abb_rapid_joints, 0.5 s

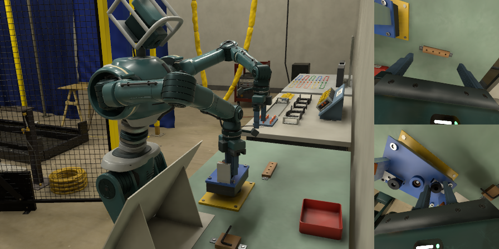R joints 100 19 -117 103 -86 65 -148, 408 -45 942, 0 1 -100, 75 -66 0, 32. L joints 120 53 -125 109 104 -75 -131, 434 259 1042, 0 0 -100, 0 100 0, 110. Torso joints 456. Base. Camera 755 -1127 1434, -41 87 -27, 91 42 -3
T_ROB_R: MoveAbsJ [100.0,19.2,-116.6,103.5,-85.8,64.7,-147.5], vmax, fine, tool0;
T_ROB_R: g_MoveTo 31.5;
T_ROB_L: MoveAbsJ [120.4,52.9,-125.2,109.3,104.0,-74.9,-130.8], vmax, fine, tool0;
T_ROB_L: g_MoveTo 110.0;
Set_torso [456.1];
Set_base [0.0,0.0,0.0];

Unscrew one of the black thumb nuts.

T_ROB_R: MoveAbsJ [101.1,18.9,-117.7,103.9,-85.2,63.6,-110.3], vmax, fine, tool0;
T_ROB_L: MoveAbsJ [120.6,52.9,-125.1,109.3,104.2,-75.1,-130.8], vmax, fine, tool0;
Set_torso [454.7];
